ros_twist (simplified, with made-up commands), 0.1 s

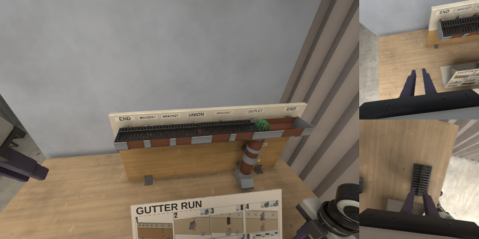R 281 -409 76, -1 0 -100, -100 -6 1, 26. L 387 279 394, 34 1 -94, 1 -100 -1, 22. Base. Camera 159 -10 658, 83 -9 -54, -11 -99 0

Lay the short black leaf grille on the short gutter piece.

right_twist: {linear: {x: -0.002, y: 0.000, z: -0.046}, angular: {x: 0.00, y: 0.00, z: 0.00}}
right_gripper: {position: 0.026}
left_twist: {linear: {x: 0.000, y: 0.000, z: 0.000}, angular: {x: 0.00, y: 0.00, z: 0.00}}
left_gripper: {position: 0.022}
cmd_vel: {linear: {x: 0.000, y: 0.000}, angular: {z: 0.00}}
